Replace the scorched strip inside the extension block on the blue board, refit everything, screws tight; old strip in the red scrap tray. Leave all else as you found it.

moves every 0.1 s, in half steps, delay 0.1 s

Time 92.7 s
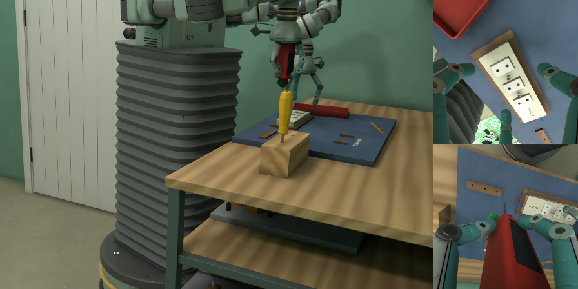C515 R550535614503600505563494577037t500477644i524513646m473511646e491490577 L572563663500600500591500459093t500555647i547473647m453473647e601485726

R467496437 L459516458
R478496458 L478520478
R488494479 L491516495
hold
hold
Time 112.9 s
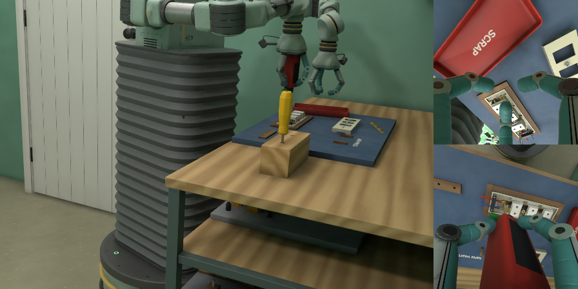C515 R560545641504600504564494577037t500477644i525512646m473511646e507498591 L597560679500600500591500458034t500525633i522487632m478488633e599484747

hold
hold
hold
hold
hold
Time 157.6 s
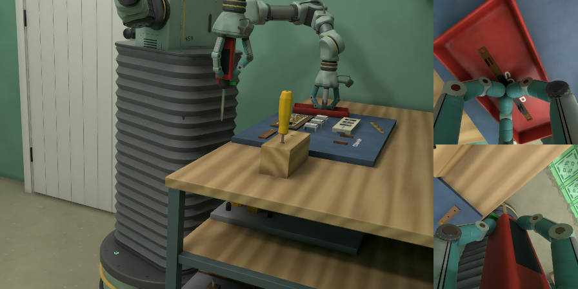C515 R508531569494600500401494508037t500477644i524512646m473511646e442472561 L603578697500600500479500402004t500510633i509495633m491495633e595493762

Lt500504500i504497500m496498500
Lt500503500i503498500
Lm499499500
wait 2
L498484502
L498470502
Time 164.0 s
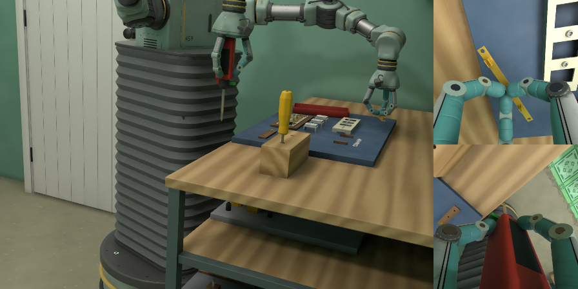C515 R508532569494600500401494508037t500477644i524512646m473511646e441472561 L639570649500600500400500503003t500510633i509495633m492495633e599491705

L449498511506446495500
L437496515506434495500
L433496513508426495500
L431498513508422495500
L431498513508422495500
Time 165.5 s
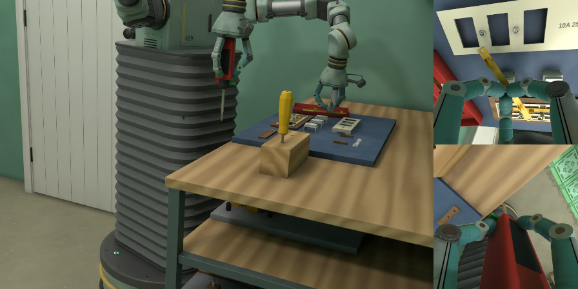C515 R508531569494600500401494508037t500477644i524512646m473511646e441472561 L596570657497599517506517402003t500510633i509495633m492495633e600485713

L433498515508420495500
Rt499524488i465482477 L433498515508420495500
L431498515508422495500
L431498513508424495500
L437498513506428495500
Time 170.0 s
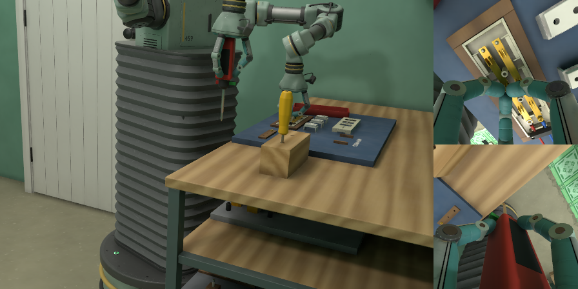C515 R508532569494600500401494508037t500477644i525512646m473511646e441472561 L568577659505600506591498459003t500510633i509495633m492495633e601495712

Lt500504500i503498500m497498500
Li503498500m496498500
hold
Lt500502500
hold
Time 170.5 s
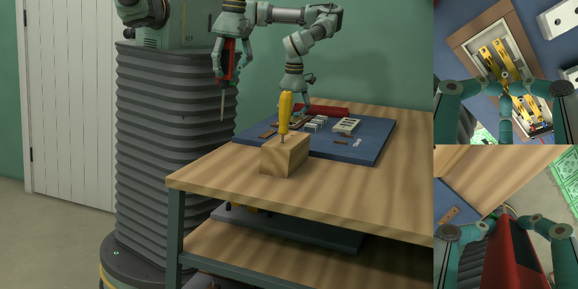C515 R508532569494600500401494508037t500477644i525512646m473511646e441472561 L568577659505600505591498459011t500513633i512493633m488493633e601496712

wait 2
L498486502
L498474502e500476500
L498466502e498472496
L498468500500502500500t500502500i502499500m498499500e498478496
L493478487500506500500
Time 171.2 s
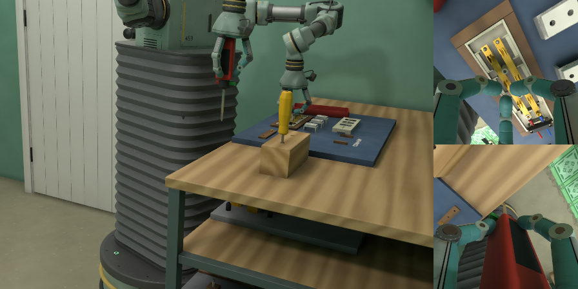C515 R508532569494600500401494508037t500477644i525512646m473511646e441472561 L568574659505600505591498459012t500515633i512493633m488493633e601492712

L483490468500512502500t500501500i501499500
L470496441498520502500
L459500416498528504500
L449500399498534504500
L446500389498536504500
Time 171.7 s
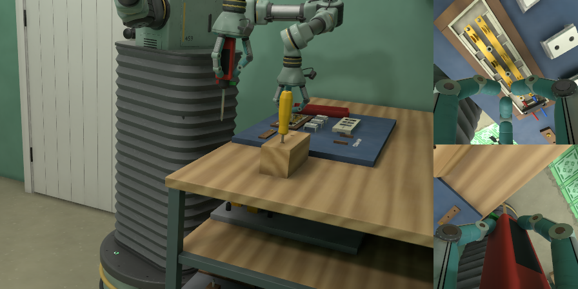C515 R508532569494600500401494508037t500477644i525512646m473511646e442472561 L563572649504600504586499449016t500516633i514492633m486492633e598491702

L444498387496538504500
L446498387494538505500
L449498395494536505500
L454500406496532502500
L465504431496524502500
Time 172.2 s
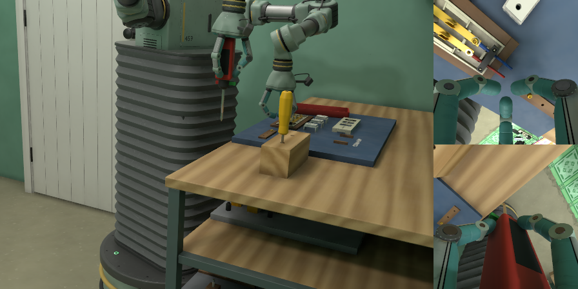C515 R508532569494600500401494508037t500477644i525512646m473511646e441472561 L551572623501600502567500426016t500516633i514492633m486492633e587493679

L478508458498514502500
L490506483
L498502496498502500500
hold
hold
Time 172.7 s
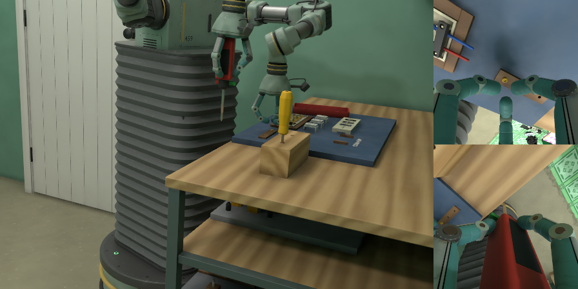C515 R508532569494600500401494508037t500477644i525512646m473511646e442472561 L546574612500600501558501419016t500516633i514492633m486492633e581494670

hold
L500506504
L500512504
L503518506
L503516506
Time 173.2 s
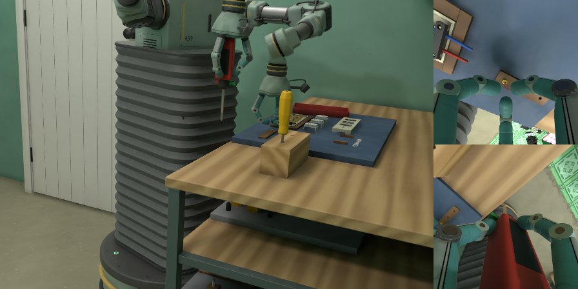C515 R508532569494600500401494508037t500477644i525512646m473511646e441472561 L546575613500600500558500419016t500516633i514492633m486492633e582495670

L501518506
L498518504
L498512502
hold
hold
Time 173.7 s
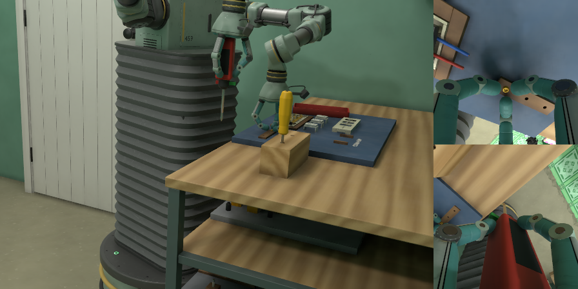C515 R508532569494600500401494508037t500477644i525512646m473511646e441472561 L547580613500600500558500419016t500516633i514492633m486492633e581498670

L500498504t500496500i496502500m504502500
Lt500495500i495503500m505503500
Lt500495500
Lt500495500i495503499m505503499
Lt500495500i495503499m505503499
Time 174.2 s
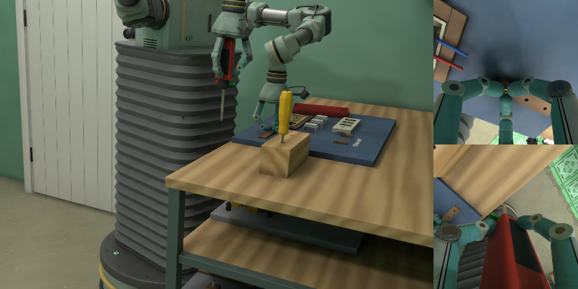C515 R508532569494600500401494508037t500477644i525512646m473511646e441472561 L547580613500600500558500419006t500511633i509495633m490495633e582498670

Lt500498500i498501500m503501500
Lt500498498i496502497m504502497
Lt500498497i495503496m505503496
Li495503495m505503495
Lt500496497
Li494503495m506504495
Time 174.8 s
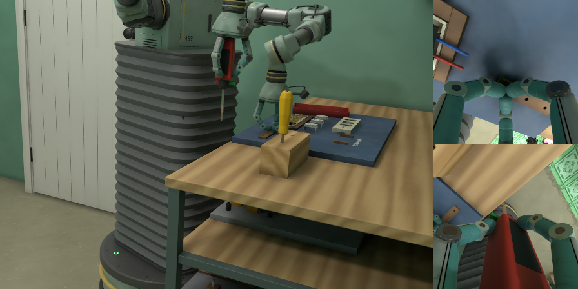C515 R508532569494600500401494508037t500477644i525512646m473511646e442472561 L547580613500600500558500419003t500510632i508495632m492495633e582498670

hold
Lt500494496i493504494m507504494
Li492505494m508505494
L500496502
L500484502t500493495i491506493m510505493
L500468502t500492494i490506492m510505492
L498458502
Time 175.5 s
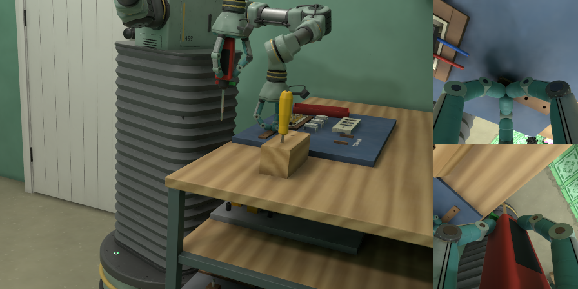C515 R508532569494600500401494508037t500477644i525512646m473511646e442472561 L547578613500600500558500419003t500510632i508495632m492496633e582498670

L501458506
L504472516
L513486529
L523494552
L534498571
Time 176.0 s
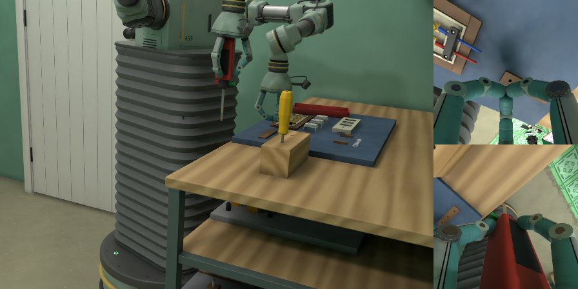C515 R508532569494600500401494508037t500477644i525512646m473511646e442472561 L548572616500600500558500419003t500510632i508495632m491496633e583493672

L541498588
L544498596
L544496594
Rt499525487i464483477 L537498583
L526506558
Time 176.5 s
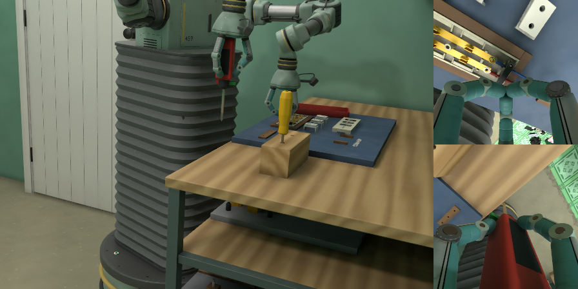C515 R508532569494600500401494508037t500477644i525512646m473511646e441472561 L557572633500600500558500419003t500510632i508495632m492496633e593492689

L515512533
L505512514
L501504506
hold
hold
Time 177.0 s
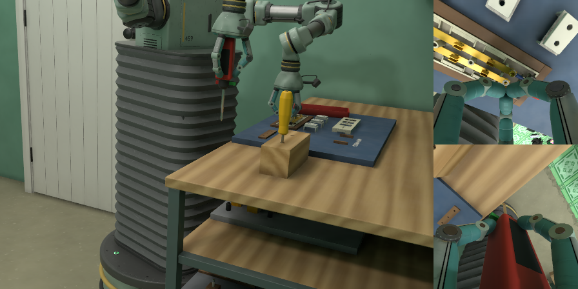C515 R508532569494600500401494508037t500477644i524512646m473511646e441472561 L560574641500600500558500419003t500510632i508495632m491496633e597493697

hold
L498508502
L498516502
L498516502
L500508502
L500504502
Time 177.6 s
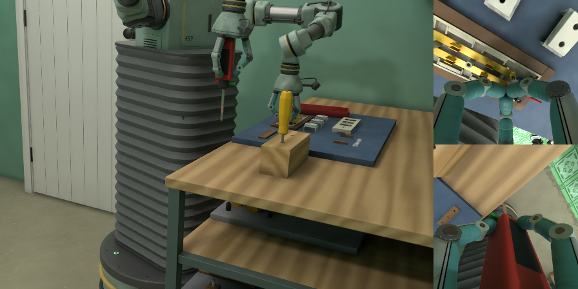C515 R508532569494600500401494508037t500477644i524512646m473511646e441472561 L560577641500600500558500419003t500510632i508495632m492496633e596494696

L500502504
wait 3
Lt500496497i495504496m505503496
Lt500500501i499500500m501500500
Lt500502500i501499500m499499500
Lt500503500i503498500m497498500
Lt500505500i504498500m496498500
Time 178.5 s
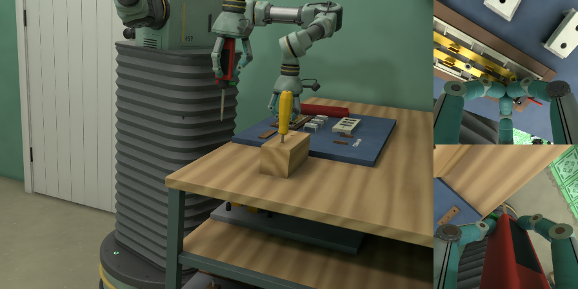C515 R508532569494600500401494508037t500477644i524512646m473511646e441472561 L560577641500600500558500419004t500511633i508495633m491495633e596495697

Li504498500m496498500
L498498502
hold
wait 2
L500480502t500508500i507496500m493496500
L500464502t500516500i514492500m486491500e498472498
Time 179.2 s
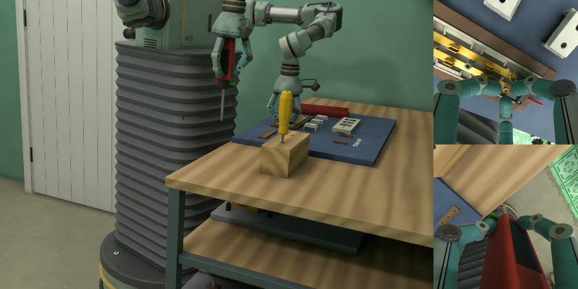C515 R508532569494600500401494508037t500477644i524512646m473511646e441472561 L560578641500600500558500419013t500515633i513493633m487493633e596495697

L500452502t500519505i521488509m480488509
L500456504t500522512i520489512m481489512
L505466508498494504500t500527513i521488511m479488511
R501496506 L513474511495486511500t500527508i524486506m476486506
R510496515500494500500 L526476517492472517500t500526503i526485503m474485503
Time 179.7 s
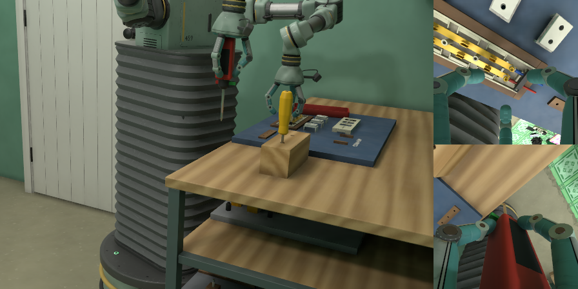C515 R508532569494600500401494508037t500477644i524512646m473511646e441472561 L561569641500600500559500419071t500545644i538478644m463478644e597489698

R523498530500486500500 L539472524486462524500t500528500i526485501m474485501
R543500550500476500500 L549468529483452530500t500519499
R559504568500466500500 L554464533481446534500t500510499
R571506583500458500500 L556462534482442536500t500503499
R578508590500454500500 L554460535482442536500
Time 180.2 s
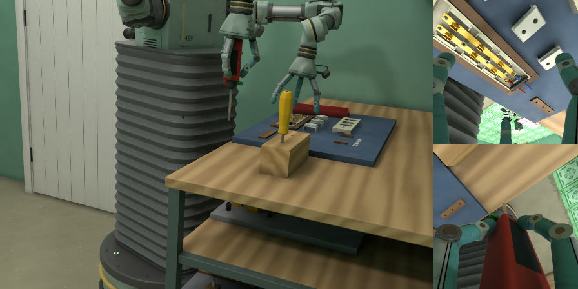C515 R515532576494600500400494495037t500477644i524512646m473511646e449472562 L569563645482598487580506440142t500581647i570459647m429459647e602493719

R580508594500452500500 L549464531483448532500
R580508594500452500500 L541470526485454528500
R580508592500452498500 L530476519488466521500
R580508590500454498500 L518484514492476515500
R578508590502454498500 L509490507
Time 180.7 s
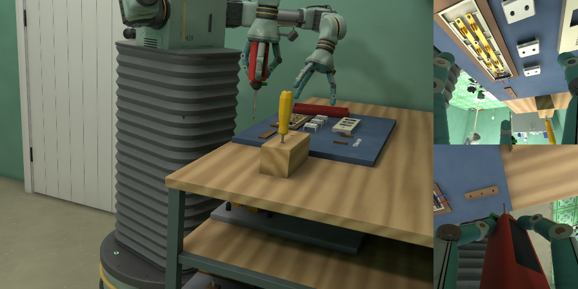C515 R533535597494600497409493458037t500477644i524512646m473511646e473471569 L579556651469588465594522474142t500582646i571459647m429459647e601498742

R578508590502454498500 L500494502
R571508585502456498500
R564506574500460498500
R546502556500470500500
R530500537500480500500
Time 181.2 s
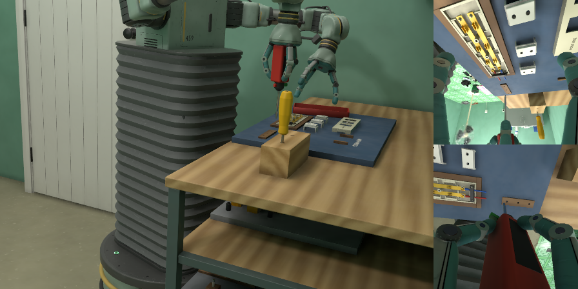C515 R551538617496600496429494429037t500477644i524512646m473511646e494472582 L581555652468587462594525478142t500582646i571459647m429459647e600499745

R514498519500490498500
R503498508500496498500
hold
hold
hold
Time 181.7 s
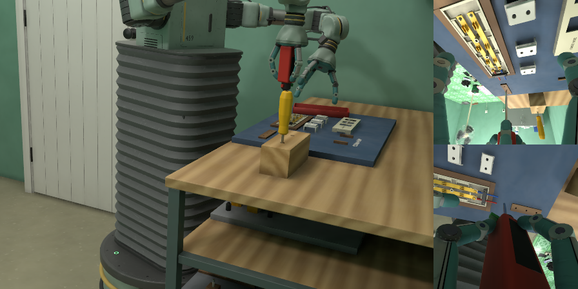C515 R556539622496600495436494423037t500477644i524512646m473511646e498472587 L581555652468587462594525478142t500582646i571459647m429459647e601499745

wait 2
R496494498
L496496498
hold
R496496498
L496498498
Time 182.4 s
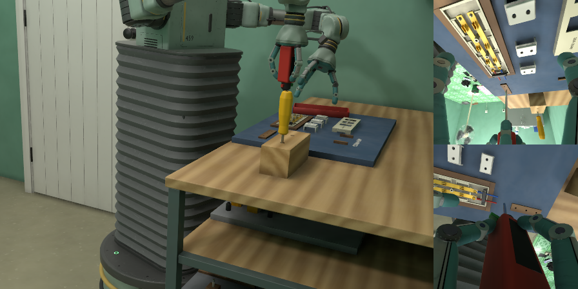C515 R556539622497600495436494423037t500477644i524512646m473511646e498472587 L581555652468587462594525478142t500582646i571459647m429459647e601499745

hold
hold
L490496485500504500500
L485496467500510500500
L479498454500514500500
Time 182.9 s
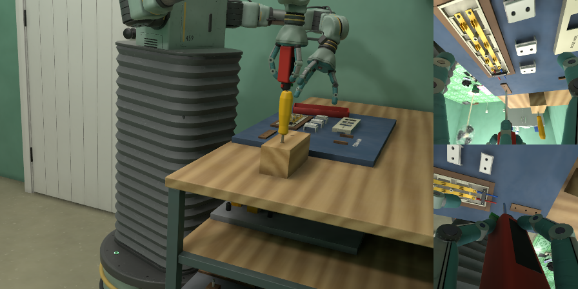C515 R556539621497600495436494423037t500477644i524512646m473511646e498472587 L580555650468587462594525477142t500582646i571459647m429459647e601499744

Ri465482477m539482475 L477498450500514500500
L478498460500510500500
L479496470
L480496480
L480496484
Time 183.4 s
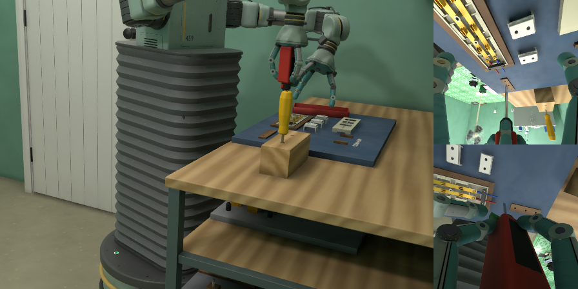C515 R556539621496600495436494423037t500477644i525512646m473511646e498472587 L576555641464587465592525469142t500582646i571459647m429459647e602499732

hold
L489498495m498499499
hold
hold
hold
R499496514500504500500 L509496511
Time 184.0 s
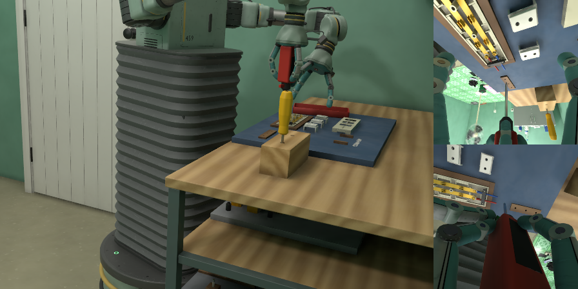C515 R556539621497600495436494423037t500477644i525512646m473512646e498472587 L574555639464587465592525469142t500582646i571459647m429459647e602499730

R503498530500510500500 L521498524t500495501i497502500m504502500
R510500555500520500500 L537500542504500496500t500487500i490506500m511506500e499486530
R516500575500528500500 L544504556507504491500
R519502583500530500500 L554510571516508480500t500491499i491505499m509505499
R516502579502530500500 L557518583523512471500t500494500i491505500m509505500
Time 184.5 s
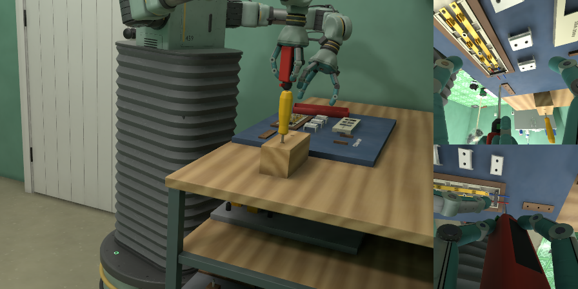C515 R558539632496600496427494432037t500477644i525512646m473512646e503473591 L581556647467589468592523469124t500570647i561465647m439465647e602497736

R510510555502522498500 L560524590531514465500t500495500i491505500m510506500
R503514530 L560526590532514462500t500495500i490506500m510506500
R499512510500504498500 L557524585531514465500t500494500i491505500m510506500
L552520575527512467500t500493500i490505500m510506500
R498498502500500500500 L538514558522510476500t500492500i490506500m510506500
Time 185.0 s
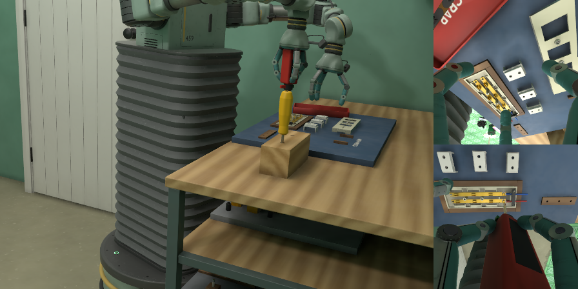C515 R560543641496600497419495442037t500477644i525512646m473512646e509476598 L596562668490599491592506462097t500561647i548473647m453473647e601492742

L526510541514506482500t500491500i490506497m510506495
L512504523509504491500t500491500i490506492m510506491
L503500510504502496500t500491500i490506489m511506487
Lt500489496i490506489m510506490
Ri464483477m538481475 Lt500488492i490506493m510505495
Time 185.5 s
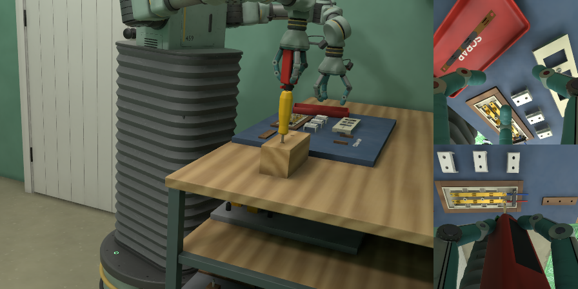C515 R561543641496600497419495442037t500477644i525512646m473512646e509476598 L601564675500600500591500458062t500547646i531482638m471483636e600490744

Lt500488489i492504497m503502499
R496494500 Lt500488490i498501499m504502500
Lt500491493i498501499m502501499
R496498500 Lt500493497
R494504501 Lt500499502i498501499m502501499
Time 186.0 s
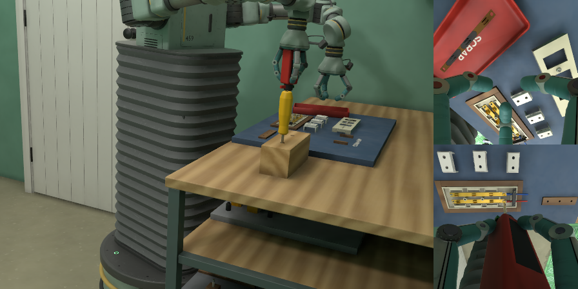C515 R561543641496600497419495442037t500477644i525512646m473511646e509476598 L601564675500600500591500458039t500529633i523486633m477487633e600490744

R494510501 Lt500504504i494503498m505503498
R494512501 Lt500503500i499500500m500501500
R496512500 Lt500496498m499500501
R496512500 Lt500495497i502499501m498499501
R494514501
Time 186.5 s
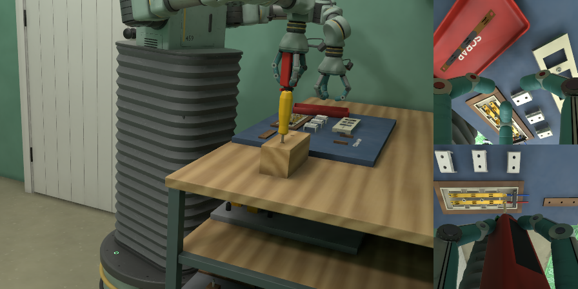C515 R560545642496600497419495442037t500478644i525513646m473511646e509478598 L601564675500600500591500458034t500528634i521488632m479488632e600490744

hold
hold
R496514498
hold
R494516499
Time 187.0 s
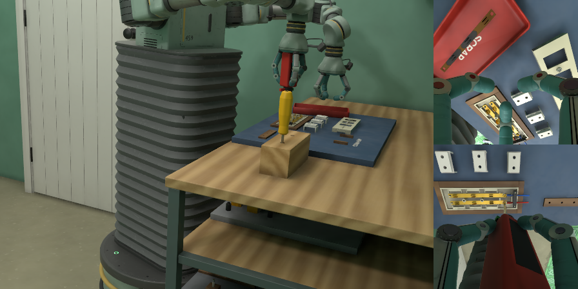C515 R560545642497600497419495442037t500478644i525513646m473511646e509478598 L601564675500600500591500458034t500525632i521487632m479488633e600490744

hold
hold
Rt500524487i465481477
hold
hold
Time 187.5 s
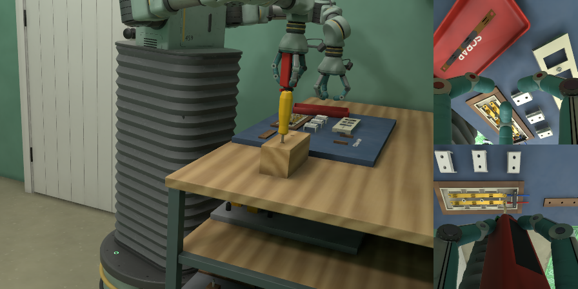C515 R560545642497600497419495442037t500478644i525512646m473511646e509478598 L601564675500600500591500458034t500525632i521487632m479488633e600490744

hold
hold
hold
hold
R496514498
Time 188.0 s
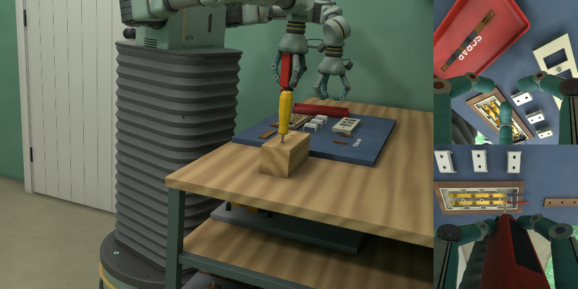C515 R560546642497600497419495442037t500477644i525512646m474512646e509478598 L601564675500600500591500458034t500525632i521487632m479488633e600490744

hold
R494514499
hold
R494514499
hold
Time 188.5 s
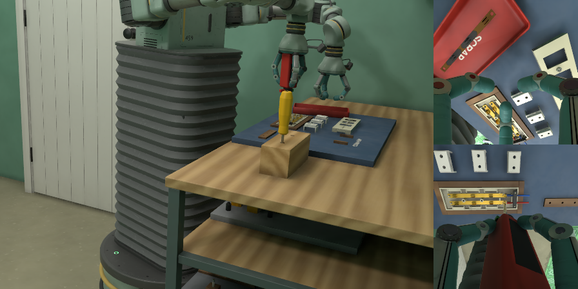C515 R560546642497600497419495442037t500477644i525512646m474512646e509478598 L601564675500600500591500458034t500525632i521487632m479488633e600490744

hold
R496514498
R496514498i462484476m536479476
Ri460488477m532476477
Ri458490477m530474477
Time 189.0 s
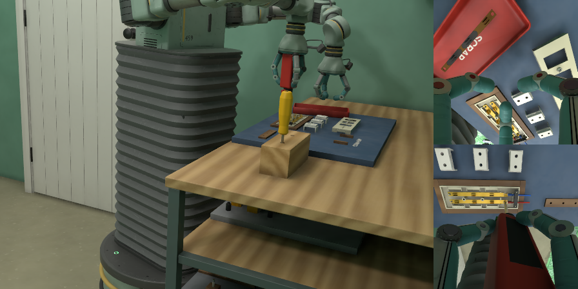C515 R560546642496600497420495440037t500478644i529507645m479516646e510479598 L601564676500600500591500458034t500525632i521487632m479488633e600490744

hold
Ri457491476m529473477
Ri460487477m533478476
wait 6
R496510496498488500500
R494506497498470500500
